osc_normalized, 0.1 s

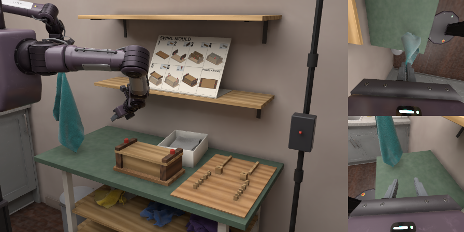R 501 -170 1102, 25 78 -57, 97 -22 11, 43. L 484 162 1314, 12 8 -99, -99 -1 -12, 3. Base. Camera -702 -1145 1588, 84 46 -30, 48 -88 0

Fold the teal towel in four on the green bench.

[0.000, 0.000, 0.000, 0.000, 0.000, 0.000, 0.22, 0.000, 0.000, 0.000, 0.000, 0.000, 0.000, 1.00, 0.000, 0.000, 0.000]
